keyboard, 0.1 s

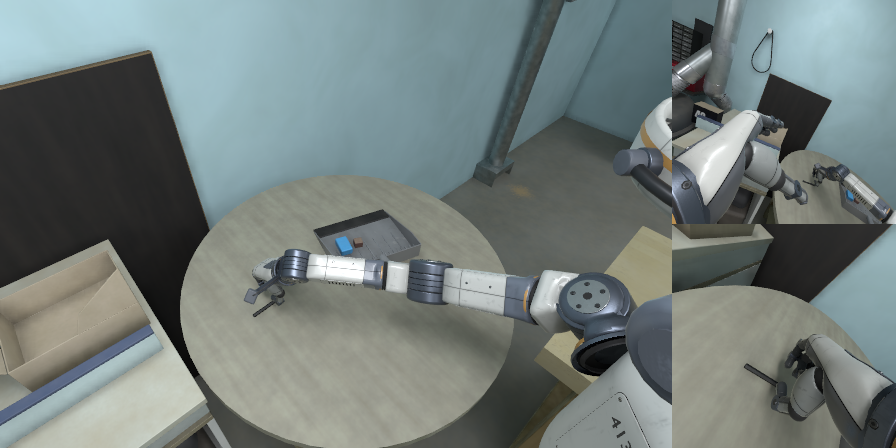R -157 790 559, 0 100 1, -68 -1 73, 12, tips 17 28 106, 18 66 107, 7 43 74, -10 40 67, -21 39 60. L -144 409 65, 16 39 90, 92 26 -28, 96, tips 15 12 123, 21 -106 124, 4 -106 125, -13 -107 122, -28 -104 102. Camera 826, 1 70 72, 100 -1 0

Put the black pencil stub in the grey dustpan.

R> a3 f9 s2
